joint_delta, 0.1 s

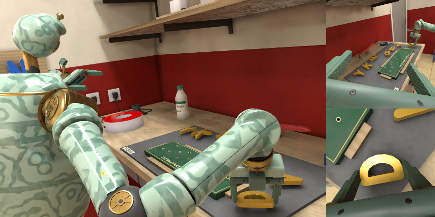R joints -23 60 50 102 -136 116 -82, 341 -561 42, 27 21 -94, 58 -82 -2, 81. L joints 21 46 24 143 -90 73 -55, 359 187 309, 39 -92 -7, -86 -34 -37, 110. Torso joints 304. Base. Camera -179 -872 420, 64 74 -23, 73 -67 -12

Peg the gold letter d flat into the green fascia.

R498509525530486525555490 L499500501500501501499500 B500500500
